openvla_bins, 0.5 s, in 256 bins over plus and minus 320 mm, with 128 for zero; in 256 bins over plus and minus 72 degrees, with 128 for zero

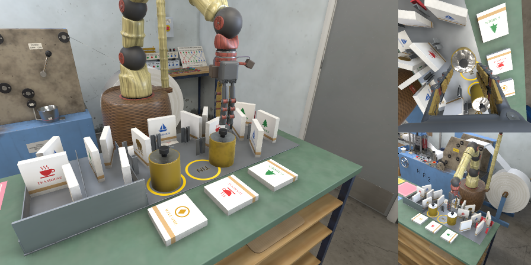R 77 -60 745, -2 91 42, 27 41 -87, 65. Base. Camera 456, 1 -90 -43

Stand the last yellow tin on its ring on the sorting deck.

130 128 130 128 132 130 126 128 128 128
